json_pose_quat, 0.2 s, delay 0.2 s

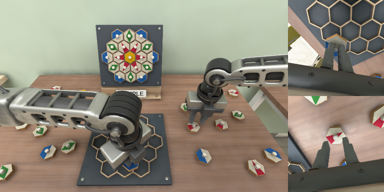R 399 -230 59, 0 -1 -100, -17 -98 1, 29. L 273 16 80, 0 0 -100, 62 -78 0, 10. Base. Camera 121 -8 478, 71 -7 -70, -9 -100 0
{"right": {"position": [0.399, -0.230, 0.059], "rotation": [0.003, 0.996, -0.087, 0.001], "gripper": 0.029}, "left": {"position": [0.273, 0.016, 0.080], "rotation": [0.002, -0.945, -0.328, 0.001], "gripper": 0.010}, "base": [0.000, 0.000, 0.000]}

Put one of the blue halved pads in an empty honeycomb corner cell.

{"left": {"position": [0.271, -0.013, 0.061], "rotation": [-0.001, -0.925, -0.381, -0.001], "gripper": 0.000}}
